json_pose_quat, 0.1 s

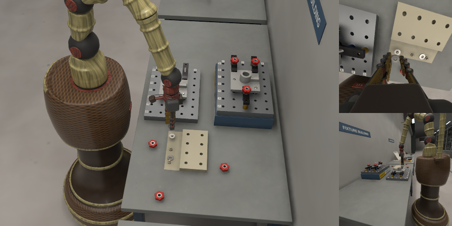R 410 -146 95, 0 -1 -100, 26 -97 1, 26. Base. Camera 494 -1280 1427, -5 67 -74, 100 8 0
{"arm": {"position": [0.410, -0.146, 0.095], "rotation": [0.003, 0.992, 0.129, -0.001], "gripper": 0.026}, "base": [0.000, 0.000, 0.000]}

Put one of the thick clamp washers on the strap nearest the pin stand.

{"arm": {"position": [0.408, -0.088, 0.116], "rotation": [-0.004, 0.992, 0.129, -0.001], "gripper": 0.017}}
